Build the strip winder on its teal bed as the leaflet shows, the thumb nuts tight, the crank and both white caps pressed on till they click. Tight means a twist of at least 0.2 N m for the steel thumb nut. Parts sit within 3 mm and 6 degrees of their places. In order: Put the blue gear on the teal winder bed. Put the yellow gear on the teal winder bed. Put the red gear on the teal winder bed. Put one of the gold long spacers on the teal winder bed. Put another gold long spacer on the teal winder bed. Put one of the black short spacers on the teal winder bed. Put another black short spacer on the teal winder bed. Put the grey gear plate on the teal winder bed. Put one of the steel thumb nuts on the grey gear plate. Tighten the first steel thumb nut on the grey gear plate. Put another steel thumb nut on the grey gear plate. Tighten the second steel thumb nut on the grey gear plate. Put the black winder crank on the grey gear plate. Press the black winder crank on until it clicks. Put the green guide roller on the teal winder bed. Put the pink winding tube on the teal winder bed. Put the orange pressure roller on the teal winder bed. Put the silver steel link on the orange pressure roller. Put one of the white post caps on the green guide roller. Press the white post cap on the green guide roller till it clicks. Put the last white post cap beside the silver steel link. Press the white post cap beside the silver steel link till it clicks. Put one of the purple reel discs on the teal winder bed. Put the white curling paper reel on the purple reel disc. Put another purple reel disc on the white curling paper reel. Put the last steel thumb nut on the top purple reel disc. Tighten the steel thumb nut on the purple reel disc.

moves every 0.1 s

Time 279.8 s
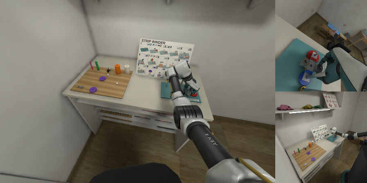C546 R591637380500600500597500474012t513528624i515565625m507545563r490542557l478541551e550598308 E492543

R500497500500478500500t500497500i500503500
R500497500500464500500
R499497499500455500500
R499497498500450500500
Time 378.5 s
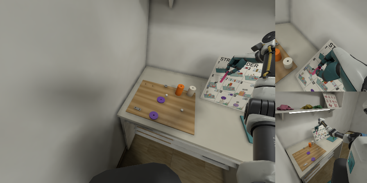C546 R632593379479598500499500600001t516534625i516556626m507544565r490542558l479541553e600573295 E492543

B493495484
B486491467
B479487451
B474484439
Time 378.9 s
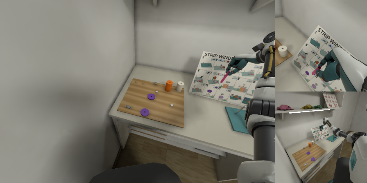C546 R633593378479598499499500600001t516534625i516556626m507544565r490542558l479541553e598573296 E492543

B471483433
B471483433
B474485439
B478487450
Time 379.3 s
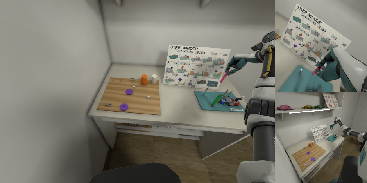C546 R632593379479598500499500600001t516534625i516556626m507544565r490542558l479541553e596573298 E492543

B485491464
B493495483
hold
hold
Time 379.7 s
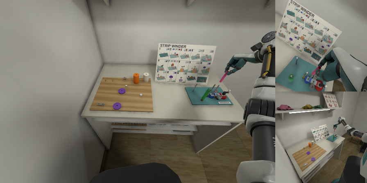C546 R631592380479598500499500600001t516534625i516556626m507544565r490542558l479541553e599573295 E492543

hold
hold
hold
hold
